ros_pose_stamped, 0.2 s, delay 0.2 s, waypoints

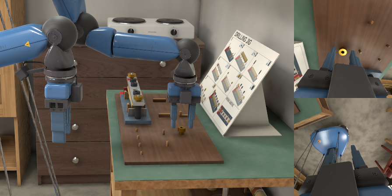R 244 -229 889, 0 0 -100, 0 -100 0, 46. L 539 131 786, 0 0 -100, -100 -9 0, 42. Base. Camera 445 -1202 1295, -1 95 -31, 100 2 4
right_pose: {position: {x: 0.2442, y: -0.2291, z: 0.8894}, orientation: {x: 1.000, y: -0.002, z: 0.000, w: 0.001}}
right_gripper: {position: 0.0458}
left_pose: {position: {x: 0.5386, y: 0.1312, z: 0.7862}, orientation: {x: 0.738, y: -0.675, z: -0.001, w: 0.001}}
left_gripper: {position: 0.0418}
base: {forward: 0.0000, left: 0.0000, turn_left: 0.000}

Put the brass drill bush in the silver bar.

right_pose: {position: {x: 0.2440, y: -0.2291, z: 0.8894}, orientation: {x: 1.000, y: -0.002, z: 0.000, w: 0.001}}
left_pose: {position: {x: 0.5387, y: 0.1312, z: 0.7749}, orientation: {x: 0.738, y: -0.675, z: -0.002, w: 0.000}}
left_gripper: {position: 0.0018}
base: {forward: -0.0001, left: -0.0004, turn_left: 0.000}
